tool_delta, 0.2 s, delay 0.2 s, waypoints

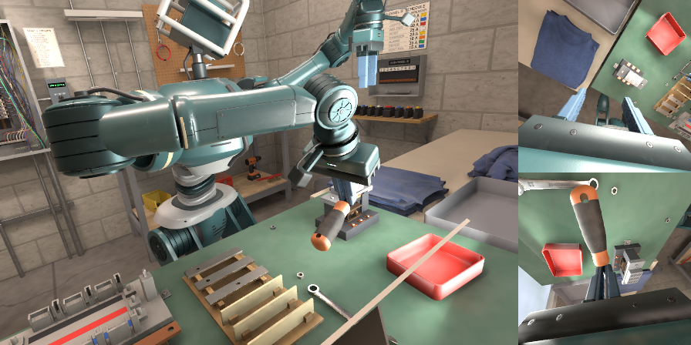R 141 232 490, 24 89 39, -75 -9 66, 5. L 275 52 780, -1 100 0, -58 0 -82, 65. Base. Camera 401, -3 33 94, 99 10 0

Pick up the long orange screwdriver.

R487521489485474584495 L500500500500500499500 B500500500
